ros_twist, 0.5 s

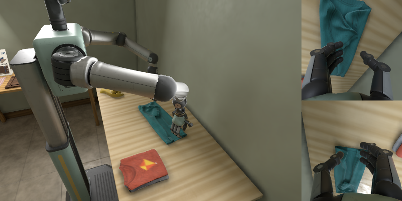R 597 -217 125, 14 -1 -99, -93 -34 -13, 42, tips 0 -31 145, 23 29 147, 0 29 147, -23 28 147. L 585 158 152, 15 0 -99, 93 34 14, 43, tips 0 31 145, 23 -30 147, 0 -30 146, -23 -30 147. Base. Camera 149 -882 897, 29 77 -57, 94 -35 0

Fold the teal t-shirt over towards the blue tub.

right_twist: {linear: {x: 0.000, y: -0.005, z: -0.001}, angular: {x: 0.01, y: 0.00, z: 0.00}}
right_gripper: {position: 0.042}
right_thumb: {thumb_x: 0.000, thumb_y: 0.000, thumb_z: 0.000}
right_index: {index_x: 0.000, index_y: 0.000, index_z: 0.000}
right_middle: {middle_x: 0.000, middle_y: 0.000, middle_z: 0.000}
right_ring: {ring_x: 0.000, ring_y: 0.000, ring_z: 0.000}
left_twist: {linear: {x: 0.000, y: -0.005, z: 0.001}, angular: {x: 0.01, y: 0.00, z: 0.00}}
left_gripper: {position: 0.044}
left_thumb: {thumb_x: 0.000, thumb_y: 0.000, thumb_z: 0.000}
left_index: {index_x: 0.000, index_y: 0.000, index_z: 0.000}
left_middle: {middle_x: 0.000, middle_y: 0.000, middle_z: 0.000}
left_ring: {ring_x: 0.000, ring_y: 0.000, ring_z: 0.000}
cmd_vel: {linear: {x: 0.000, y: -0.213}, angular: {z: -0.004}}
